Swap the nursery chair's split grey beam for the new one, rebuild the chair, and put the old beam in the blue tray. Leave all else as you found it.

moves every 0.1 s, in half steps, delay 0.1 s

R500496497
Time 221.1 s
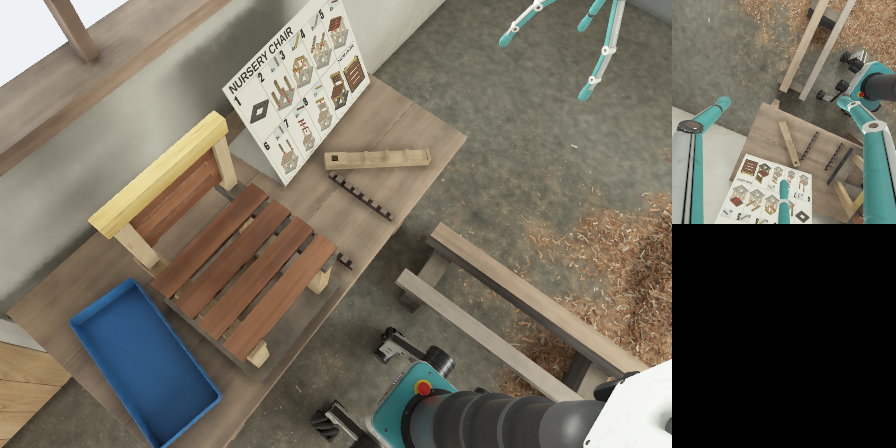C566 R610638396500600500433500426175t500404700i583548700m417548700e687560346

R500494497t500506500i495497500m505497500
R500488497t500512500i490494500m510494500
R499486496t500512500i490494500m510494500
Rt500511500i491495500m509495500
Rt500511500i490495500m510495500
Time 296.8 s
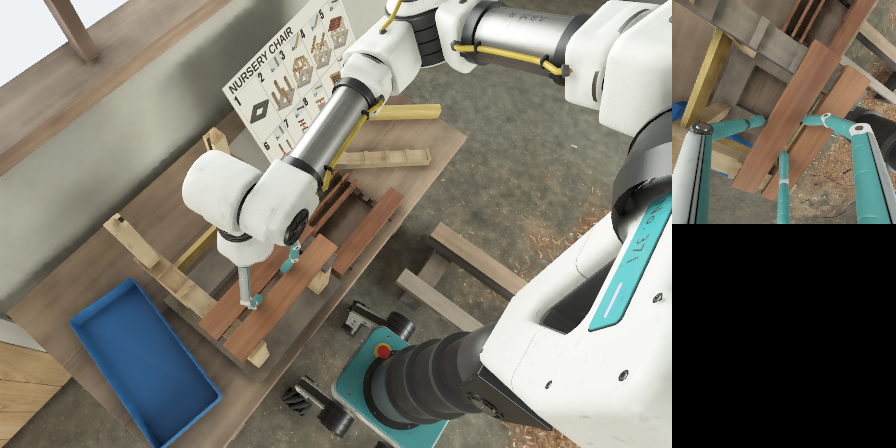C566 R481685303508599494579490440065t500460699i534519699m466519699e540606373

Rt500502500i498499500
Rt500508500i493496500
Rt500512500i490495500
Rt500506500i495498500m501501500
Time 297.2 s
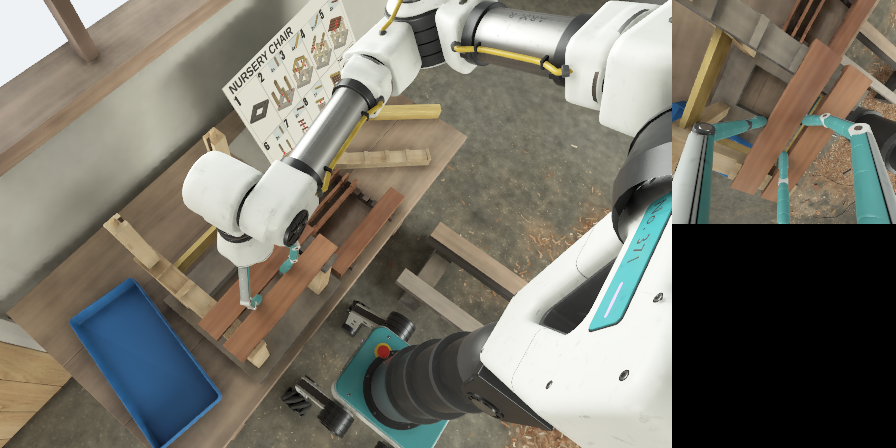C566 R481685303508599493579490440060t500465700i530518700m466519699e540606373

Rt500503499i496497499m507497499
Rt500507498i492493497m512493498
Rt500510497i488491496m515491497
Ri489492497
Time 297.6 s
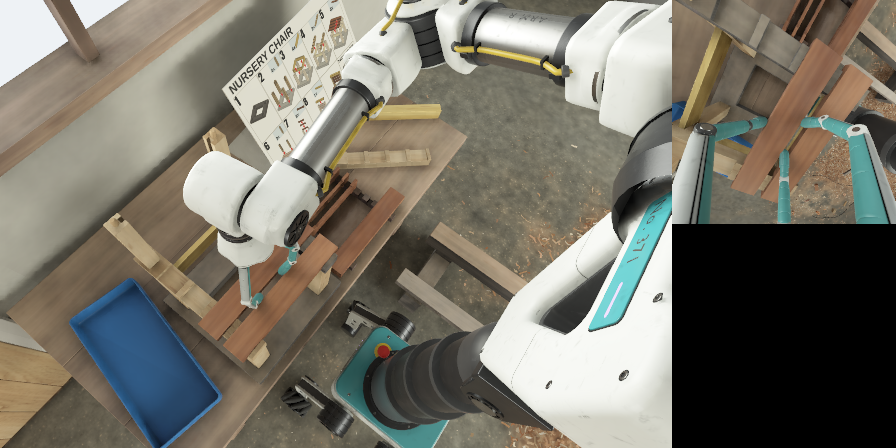C566 R481686303508599493579490440055t500465699i527518699m472518699e540606373

Rt500513498i491491498m509492498
Ri495492499m505492499
Ri496491499m504492499
hold
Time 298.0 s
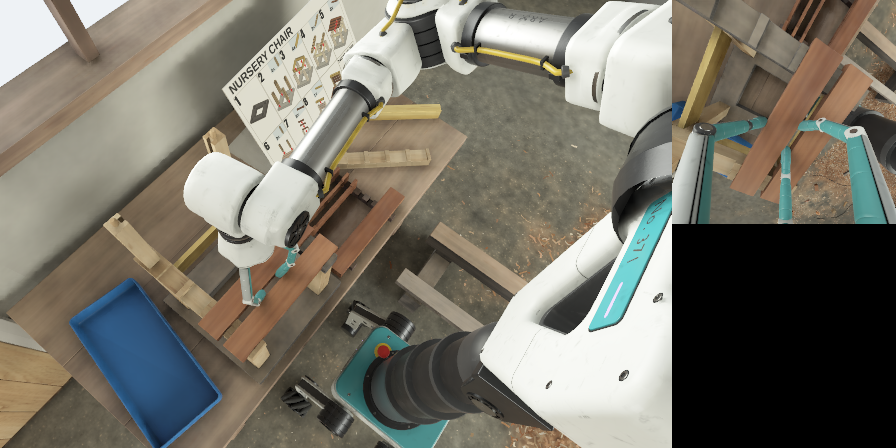C566 R481686303508599494579490440049t500465699i523517698m477517698e540606373

Ri496490498m503491498
R500492497
R500480497i497490498m503490498
R505464504
R514450517
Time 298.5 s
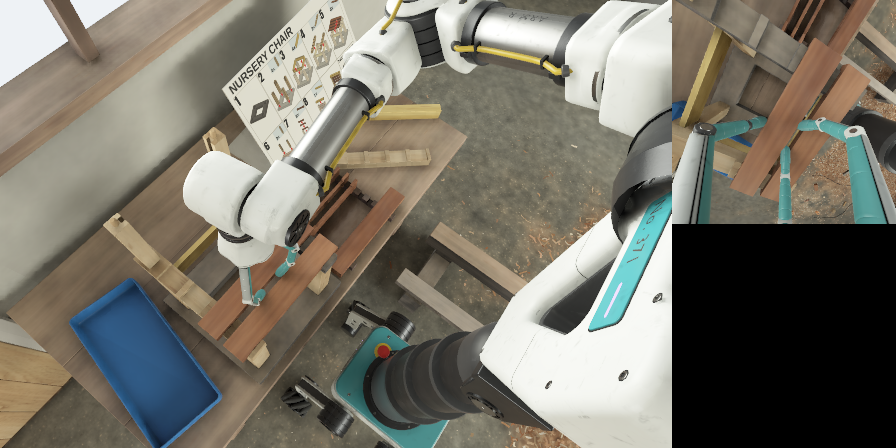C566 R482684303508599493579490440049t500464699i523516698m477516698e540606373

R529446541i498490499m502490499
R549450570503500500500
R564458592
R575468606503500500500
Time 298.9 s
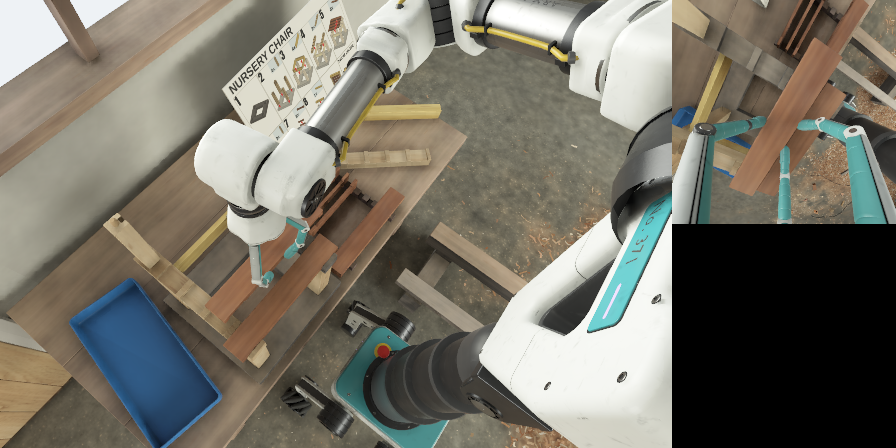C566 R487676311507600494579490440049t500464700i523516698m476515698e544601379

R578480611503500500500i499490499m501491499
R581488612503500500500
R581496612504500502500
R582500613
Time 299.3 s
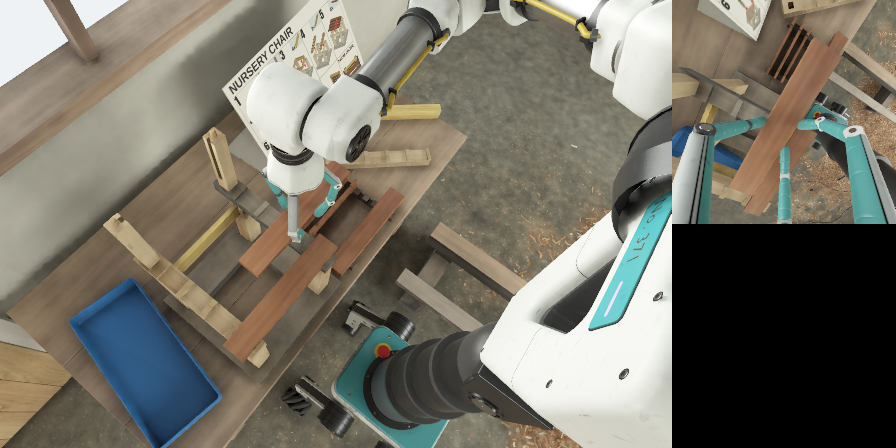C566 R500673330506600495579492440049t500463700i523515698m476515698e563596390

R585508611504500502500i492494497m508494497
R586516608
R587532596504502502500
R583550581i495491498m505493498e619478507
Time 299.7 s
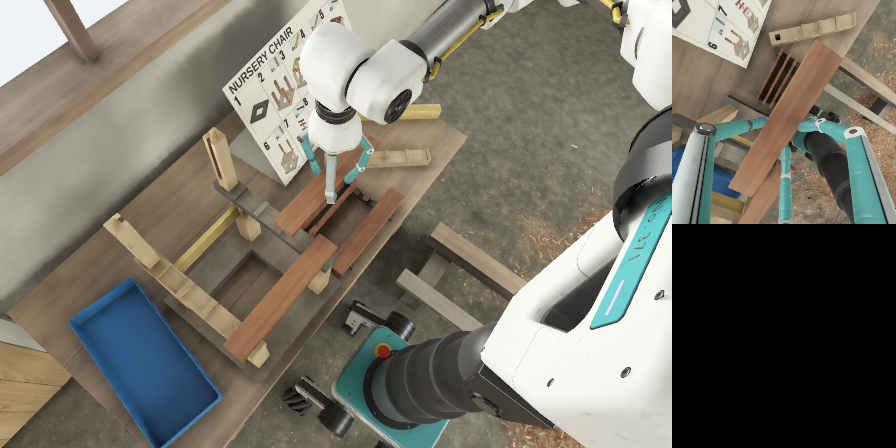C566 R513675349505600497579494439047t500465700i521517698m479517697e585590397

R581574553504500502500e598494497
R572594525504500502500m504492499
R564612494502500503500
R556620473502500503500
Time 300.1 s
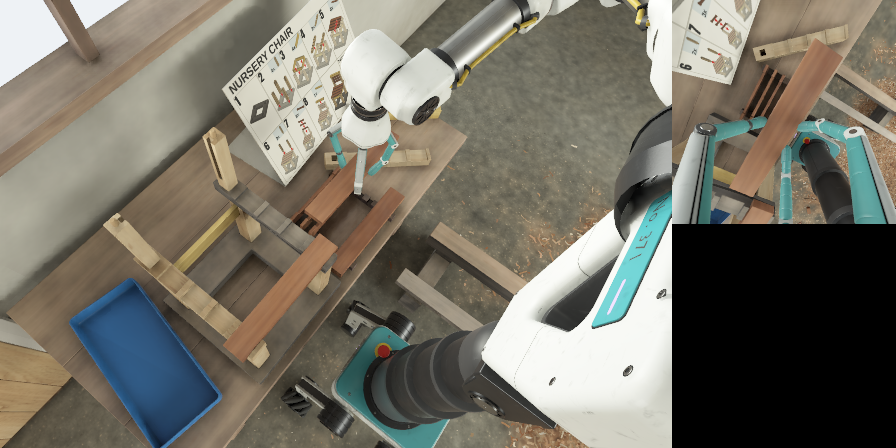C566 R526688358504600498579496439047t500464700i521517698m479517698e602589397

R551624462502500503500
R547624452505500504500i497490498m504491498
R543620453
R535612456502500503500
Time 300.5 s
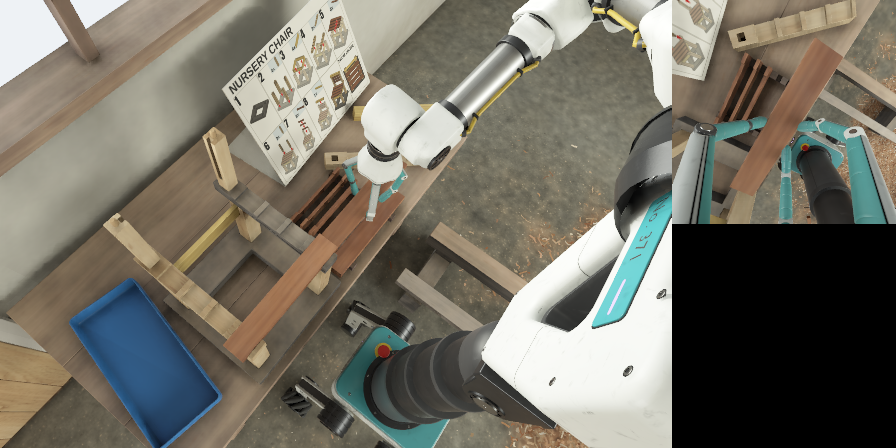C566 R534709352502600499579498439047t500464700i521516698m479516698e606598393

R525596466i494493498m505493498
R516574477
R508548490
R502524496
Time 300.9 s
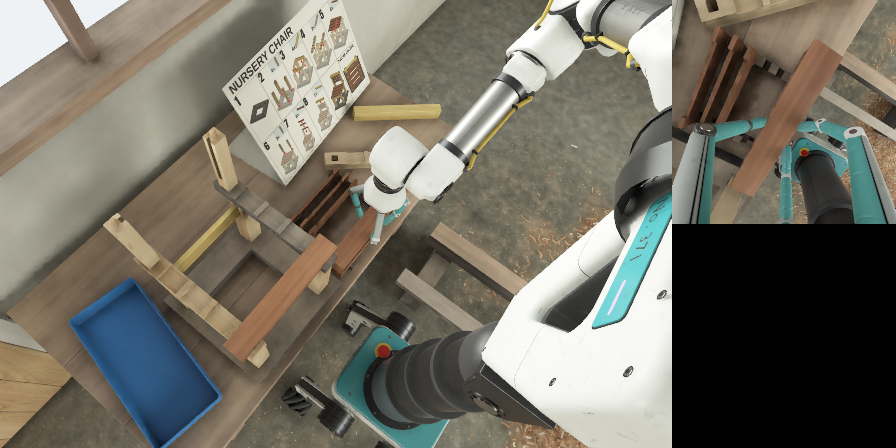C566 R538725347501600500579499439046t500465700i521517698m479517698e605607388

hold
R500500497
hold
hold
R500506497501500502500
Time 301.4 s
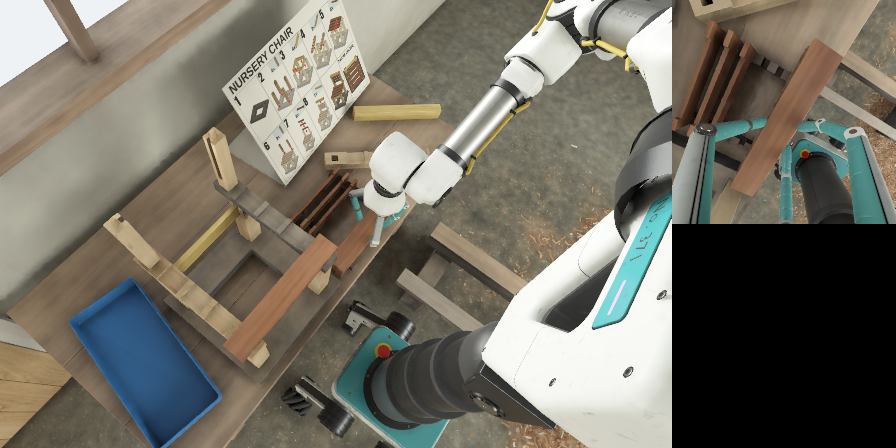C566 R539727347501600500579499439046t500465700i521517698m479517698e605609388

R500514497501500504500t500510498i497494499m503494499
R500520497t500503500i499498500m501498500
R500518497t500499500i501500500m499500500
Rt500499500i501501500m499501500
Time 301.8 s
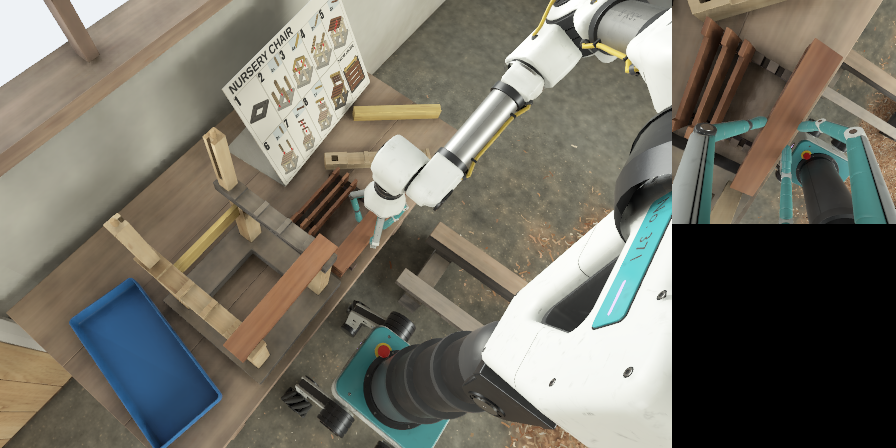C566 R538729347499600500579501439048t500464700i521517698m479517698e605609387

Rt500499500i502501500m498501500
Rt500498500i502501500m498501500
Ri502501500m498501500
hold
Rt500501500i506501501m494501501
Rt500499500i509502501m491502501
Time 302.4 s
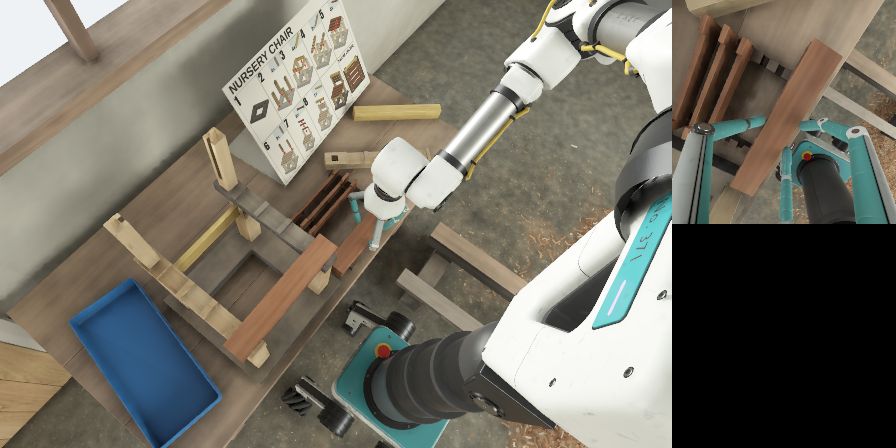C566 R539731347499600500579501439054t500461700i524519698m476519698e605610387

Ri508501501m492501501
Rt500499500i505500501m495501501
hold
R499484498
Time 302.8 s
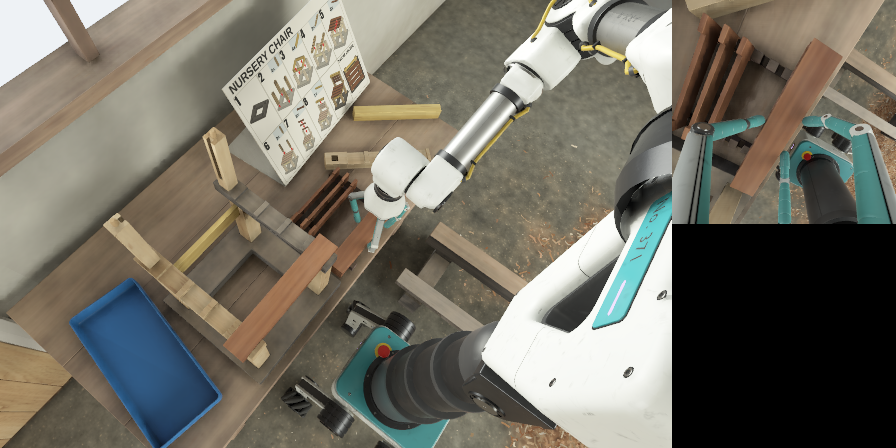C566 R539731347499600500579501439065t500460700i533520699m467520699e605610387

R499462498i501500500
R490430497t500501500m500499500
R478402496
R461382493e487454526
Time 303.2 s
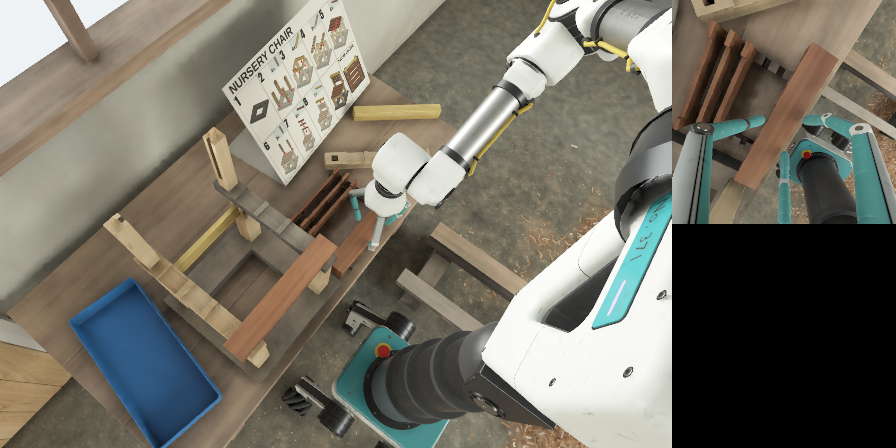C566 R538724347499600500579501439066t500460700i534520700m466520700e606607389

R446372489
R436372486
R430374481500500497500
R426378474
